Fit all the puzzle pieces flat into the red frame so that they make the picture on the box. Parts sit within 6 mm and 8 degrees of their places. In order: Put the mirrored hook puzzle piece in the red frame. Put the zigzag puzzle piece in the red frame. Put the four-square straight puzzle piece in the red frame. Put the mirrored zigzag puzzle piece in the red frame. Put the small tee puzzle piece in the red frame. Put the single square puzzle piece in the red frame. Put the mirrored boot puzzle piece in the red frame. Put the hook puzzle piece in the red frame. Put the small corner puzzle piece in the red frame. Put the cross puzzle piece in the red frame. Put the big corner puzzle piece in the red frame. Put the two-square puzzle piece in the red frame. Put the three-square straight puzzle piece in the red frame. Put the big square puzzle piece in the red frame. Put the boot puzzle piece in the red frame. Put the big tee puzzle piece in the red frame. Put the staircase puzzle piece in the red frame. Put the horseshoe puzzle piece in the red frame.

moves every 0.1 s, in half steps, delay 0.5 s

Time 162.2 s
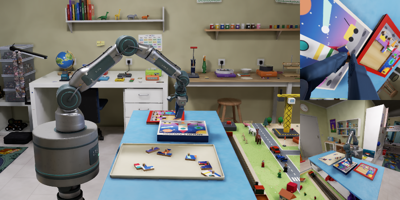C515 R542659755491596527476471593010e469549711

R499528516502484498500
R499524504
R498516498
hold
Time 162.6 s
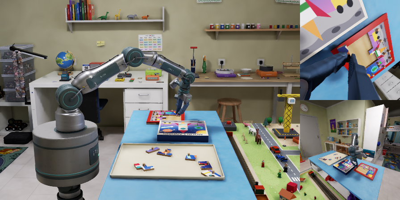C515 R543661779479595522436470571010e476570727

hold
hold
hold
hold
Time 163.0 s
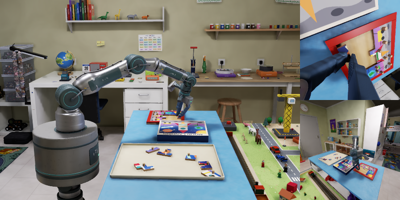C515 R544667783477595520429469563010e478576729

hold
R497496495
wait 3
R497500497502500500500
R497504497504498501500
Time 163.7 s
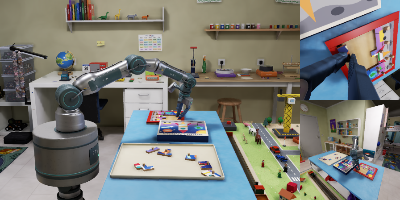C515 R544668783477595521429469564010e478576729

R497508495
R497510497
R497510497
R498508498
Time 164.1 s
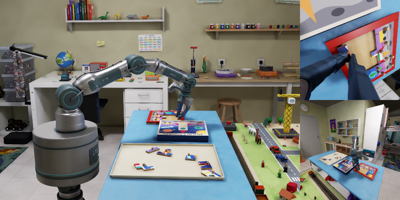C515 R544668782477595521429469563010e478575728

R499504496
R499502496
hold
hold
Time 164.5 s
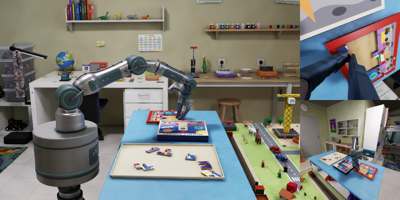C515 R544670782477595522429468562010e479576728

hold
R498498498500500500506
hold
hold
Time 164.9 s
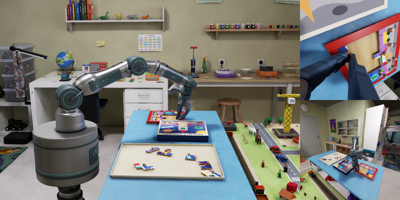C515 R544671782477595522429468562010e479577728

R498498498
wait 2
R498494498
R498490498
R497478497
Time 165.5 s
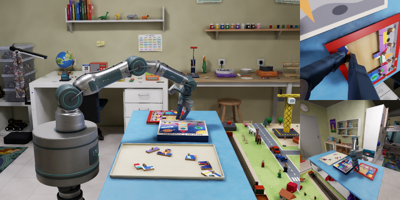C515 R544671782476595522429468562015e479577728

R495468497
R492458488
R489456475
R482454449
R473460427
R464470400498500500500
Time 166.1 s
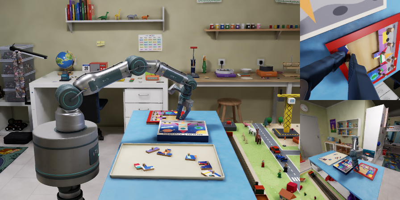C515 R544669782476595522429468562016e478575728

R461484385
R456492378
R456496378
R456496378498500500500
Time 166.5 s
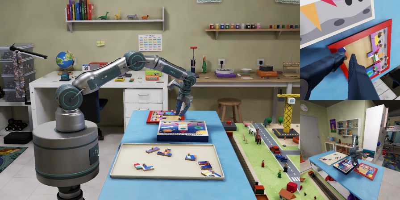C515 R541661775477595522429468562016e475564722

R456498378
R456496378
R457496376
R459496377496500499500
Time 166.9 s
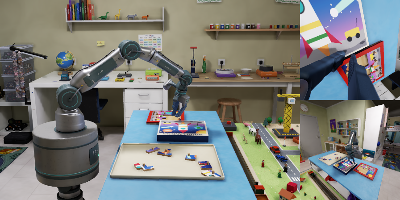C515 R534659753477595522429468563016e469549710

R459498377
R458498379
R458498379
R459496377
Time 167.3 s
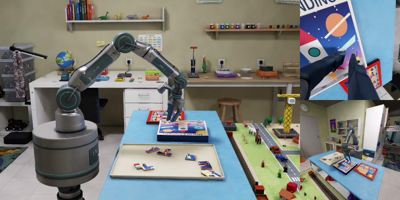C515 R526659728478595522429469563016e464540698

R459498377496500499500
R459498377
R458500381
R462508390
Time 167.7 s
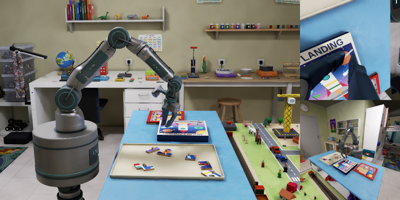C515 R518659704479595521429470564016e459535686

R468518401
R475532425
R483536447496500499500
R490534471
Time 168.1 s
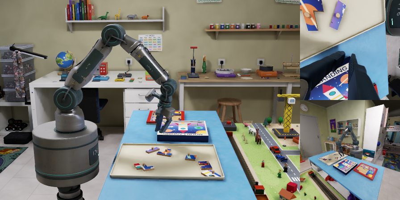C515 R510659679479596520429471564016e454532675

R495524487
hold
R498502502
hold
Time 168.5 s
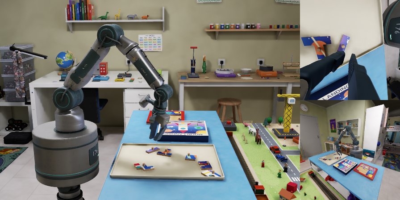C515 R504664661479596520429471564016e455533667

hold
hold
hold
hold
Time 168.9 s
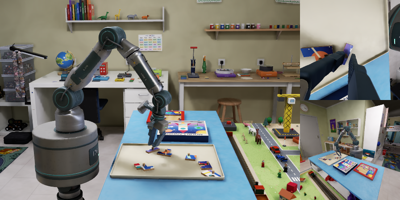C515 R503668658480596519429472564016e456535665

R499498504
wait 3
R500506500498500500500
R500512500
R500518500
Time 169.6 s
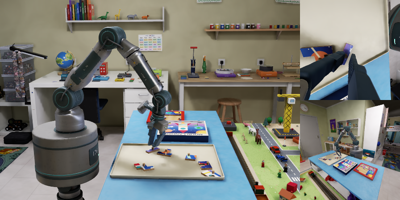C515 R503668658480596518429473564016e456535666

R498518500
R498514500
R498510500
R500508500
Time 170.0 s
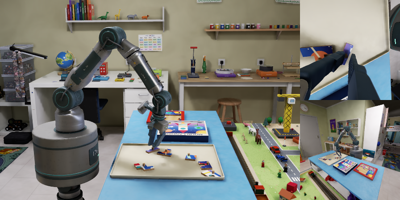C515 R503670658480596518429473565016e457536666

hold
R500502502
hold
hold
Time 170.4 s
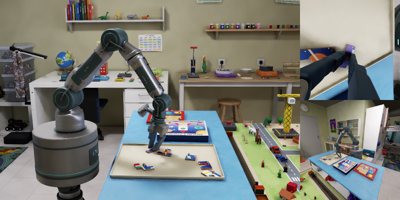C515 R503673658480596518429473565016e459537665

R498498502500500500493
hold
hold
hold
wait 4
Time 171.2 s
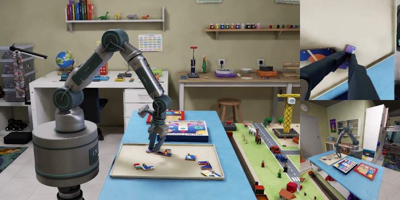C515 R504674658480596518429473565016e460538665

hold
hold
R500494500
R500488500
R498474502
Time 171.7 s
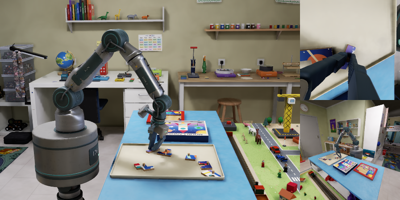C515 R503674658480596518429473565010e460538665

R497464503500502500500
R499454512500510500500
R503452523500520500500
R508452551500534500500
R512458578500546498500
R517470604500556498500
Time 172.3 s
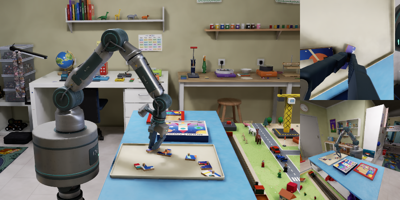C515 R504671658480596518429473565010e457536665

R517484620500560498500
R520494629500564498500
R519496631500566498500
R520498629502566498500
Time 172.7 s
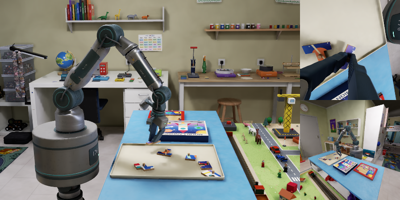C515 R505662665483596521441473576010e451530670

R522498627503564497500
R522498627503564497500
R520498627503566497500
R520498627503566497500
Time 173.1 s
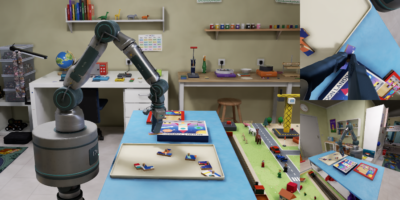C515 R508659689494597525477474594010e448527681

R520498625501564496500
R521498623500562498500
R519498621502562498500
R520498619503562497500
